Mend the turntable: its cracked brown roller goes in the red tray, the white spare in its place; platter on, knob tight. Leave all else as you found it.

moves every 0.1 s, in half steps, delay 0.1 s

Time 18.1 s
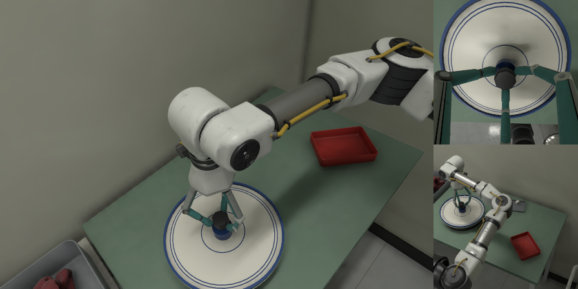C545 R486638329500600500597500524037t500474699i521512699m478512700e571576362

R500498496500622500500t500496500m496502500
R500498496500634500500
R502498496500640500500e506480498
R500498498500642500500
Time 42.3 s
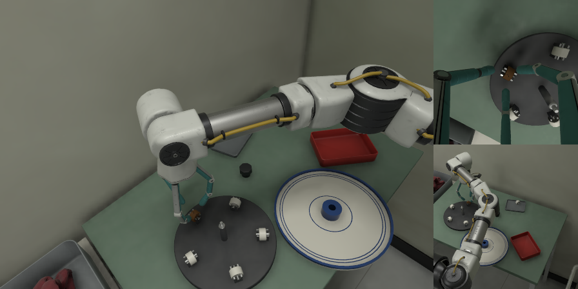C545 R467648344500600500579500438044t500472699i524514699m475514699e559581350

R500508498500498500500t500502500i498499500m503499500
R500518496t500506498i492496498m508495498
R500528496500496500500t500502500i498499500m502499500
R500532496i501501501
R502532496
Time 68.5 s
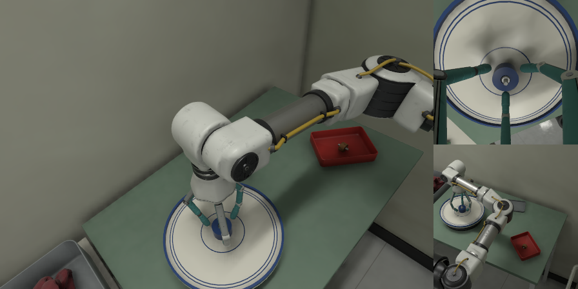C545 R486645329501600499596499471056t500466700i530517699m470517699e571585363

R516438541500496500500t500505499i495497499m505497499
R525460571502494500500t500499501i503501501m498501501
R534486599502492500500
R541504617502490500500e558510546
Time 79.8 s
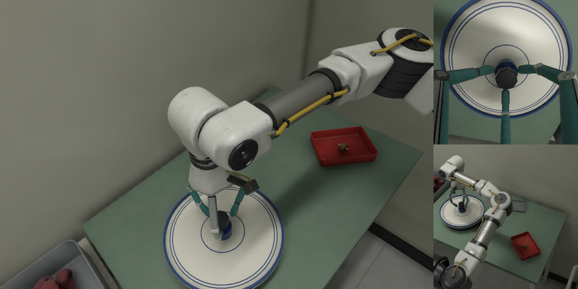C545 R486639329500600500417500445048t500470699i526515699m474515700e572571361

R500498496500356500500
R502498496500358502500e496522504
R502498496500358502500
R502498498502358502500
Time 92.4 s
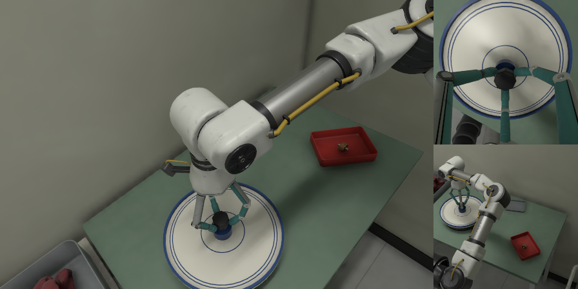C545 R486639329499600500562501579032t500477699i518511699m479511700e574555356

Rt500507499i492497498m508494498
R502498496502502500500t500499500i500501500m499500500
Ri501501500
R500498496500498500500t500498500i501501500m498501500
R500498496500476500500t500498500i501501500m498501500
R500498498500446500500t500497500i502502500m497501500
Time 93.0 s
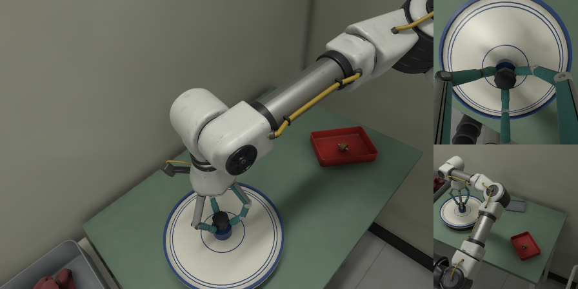C545 R486639328500600500561500579037t500475699i521512699m478512700e574555355

R500498498500412500500t500496500i505503500m496503500e498526512
R500500498500386500500t500496500
R500498498500368500500
R500498498500360500500i502500500e495536514
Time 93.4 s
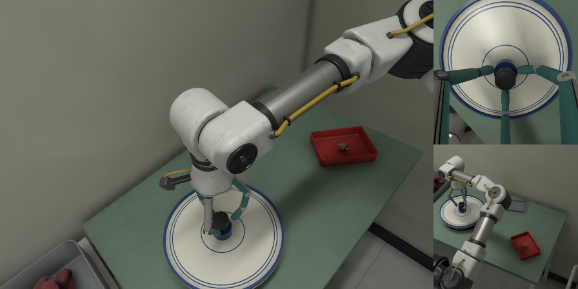C545 R486639329500600500516500599047t500470700i525515699m474515700e574558357

R500498498500358500500
R500498496500358500500
R500498496500356500500e494536510
R500498496500356500500
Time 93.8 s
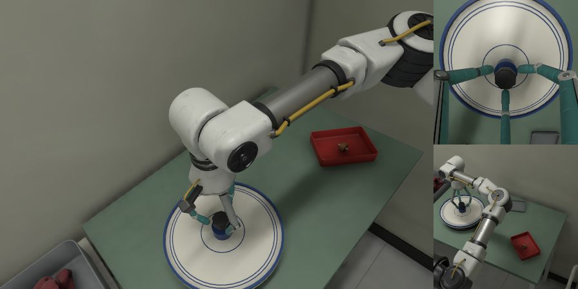C545 R486639328500600499440501580048t500469700i526515699m473515700e573564360

R500498498500356502500e496528508
R500500496500356500500
R500498498500364500500
R500498496500376500500e494522502
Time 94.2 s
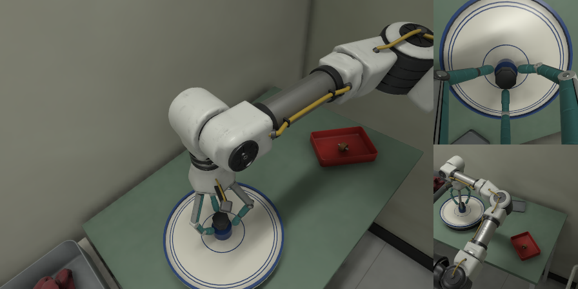C545 R486639329500600499401500510048t500469700i526515699m473515700e573569361

R500498496502406500500t500505500i496498500m505497499
hold
R502498496500478500500t500505500i496498500m505498500
R500498498500500500500t500505500i496498500m504498500
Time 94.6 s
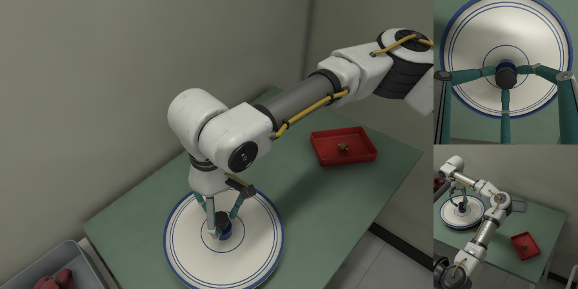C545 R486639328501600500408501462039t500474699i523513699m477512699e572571361

R500498498500524500500t500505500i496498500m504498500
R500498498500554500500t500505500i496498500m504498500
R500498496500586500500t500503499i496498499m503498499e502488498
R500498496500612500500t500510497i487494496m511493496
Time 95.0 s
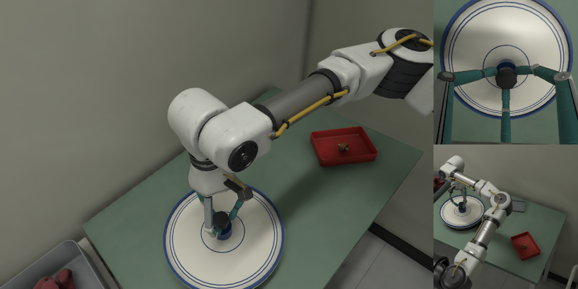C545 R486639329501600500403500478034t500477700i522512700m480512700e572571361

R500498496500628500500t500517494i479489492m519488492
R500498498500636500500t500513496i484492495m515491495e502478494
R500498498500640500500
R500498498500640500500t500514496i482490494m517490494e504468490
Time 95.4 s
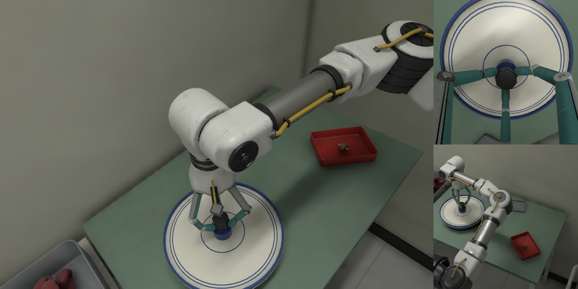C545 R486639328500600499412501547032t500478699i520511699m481511699e573568361

R498498498500636500500t500514496i483491495m516491495
R498498498500628500500t500516496i481490494m518490494
R498498498502612500500t500517495i479489493m520488493
R498498498500596500500t500518494i478488492m522488492e502478490
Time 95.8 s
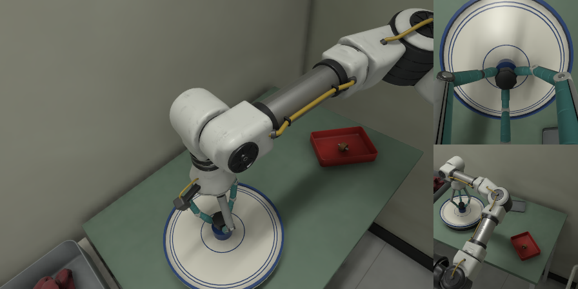C545 R486639328500600499468501595032t500478699i520511699m481511699e573563359

R498498498500582500500i479488492
R498498498500574500500
R498498500500572500500
R498498500502572500500i476490492m520484492
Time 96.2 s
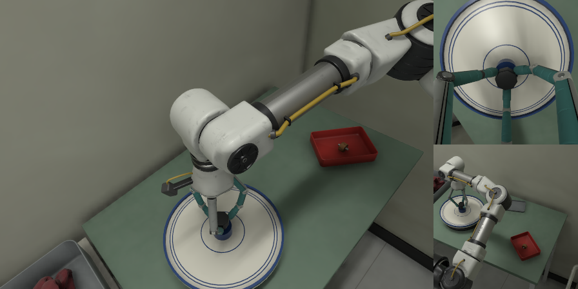C545 R486639328500600499515501599032t500478699i521509699m482513699e574560358

R498498500502570500500
R498498500500568500500i475493492m518482492
R498498500500556500500e500484490
R496498502500536500500i472496492m515479492
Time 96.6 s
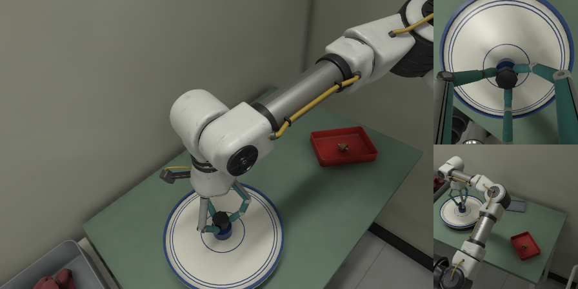C545 R487639328500600500551500586032t500479699i524507699m485515699e574557356

Ri470499492m512477493
Ri468501492m510475493
Ri468503491m510474492
Rt501517495i467504491m509472492
Rt501513496i477496494m511484494
R496496502502502502500t500504499i492500499m503493499
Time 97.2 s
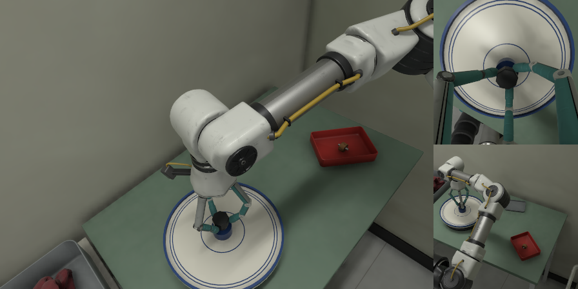C545 R487639328500600500559500581032t500479699i524507699m486516699e574555355

R496498502502498502500t500499500i501500500m499500500
R496498502500494502500t500499500i501501500m499500500
R498498502500490500500t500499500i502501500m499500500
R500498500500488500500t500499500i503502500m499500500
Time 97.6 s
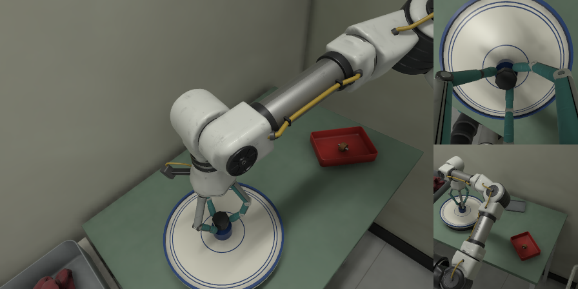C545 R486639328499600500558501582036t500476699i525506699m484518699e574555355

R500498498500488500500t500495500i505504500m495502500
R500498498500488500500t500487500i507509500m486503500
R502496498500490500500t500496500i499505500m493498500
R502480496t500495500i501506500m493499500
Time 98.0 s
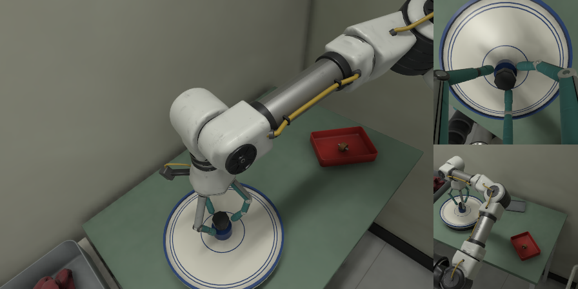C545 R486639329499600500552501585053t500467699i531513699m474519699e574556356

R502460496t500493500i505506500m493501500
R508428494i507506500m492503500
R516404489t500494500m494503500
R526386487
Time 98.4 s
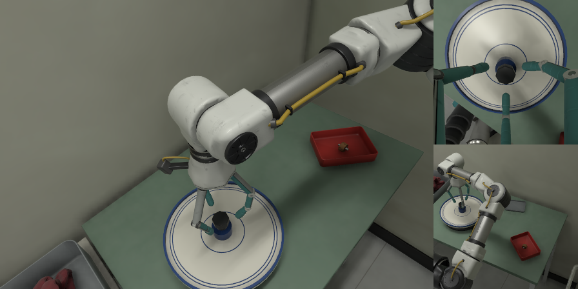C545 R486632328499600500550501586067t500460699i535519699m466520699e575554356

R531384483i500501500e528448487
R527400485m499500500
R522424487
R514454491
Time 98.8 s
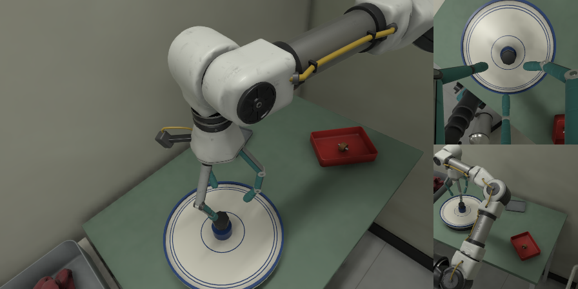C545 R491614326499600500550501586069t500459699i536520699m465521699e579546354

R506478496
hold
hold
hold
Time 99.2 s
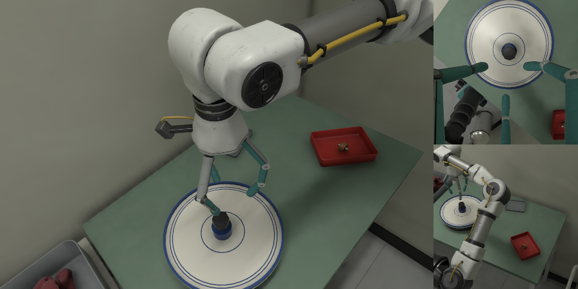C545 R492610326499600500550501586069t500459699i536520699m464521699e581544353

hold
hold
hold
hold
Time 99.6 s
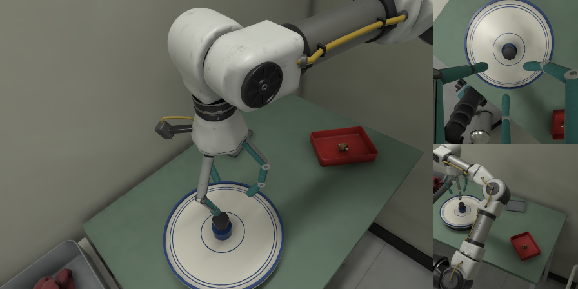C545 R492610326499600500550501586069t500459699i536520699m464521699e581544353

hold
hold
hold
hold
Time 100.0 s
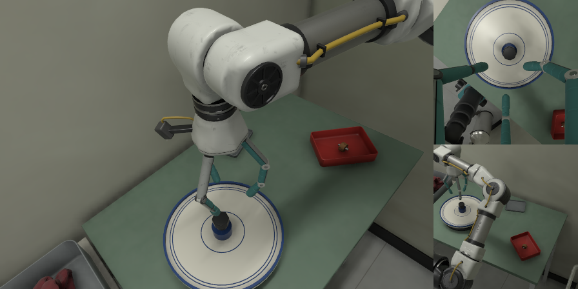C545 R492610326499600500550501586069t500459699i536520699m464521699e581544353

done
